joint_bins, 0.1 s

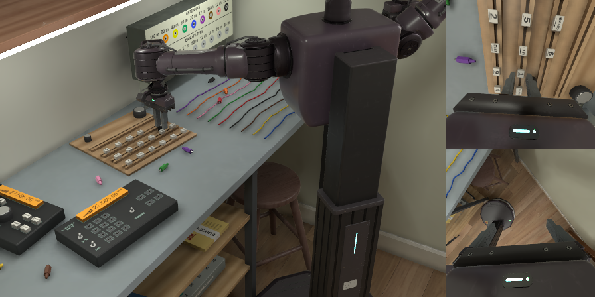R joints 17 135 -7 126 -72 43 123, 326 -394 329, 0 0 -100, 0 -100 0, 110. L joints 81 66 -95 81 -76 -2 48, 483 431 55, 0 0 -100, 85 53 0, 23. Torso joints 805. Base. Camera -1244 736 1038, 81 -25 -53, -31 -95 -3

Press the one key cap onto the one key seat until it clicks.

128 128 128 128 128 128 128 255 126 127 128 127 131 128 128 54 128 128 128 128
